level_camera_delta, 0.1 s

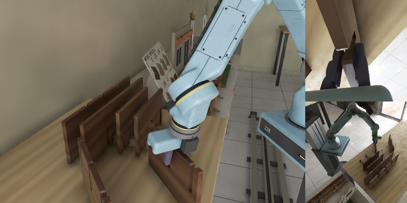R 59 374 536, -11 97 23, 90 0 43, 20. Base. Camera 482, 0 39 92, 100 0 0

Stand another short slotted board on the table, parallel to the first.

R500500500500500500506 B500500500
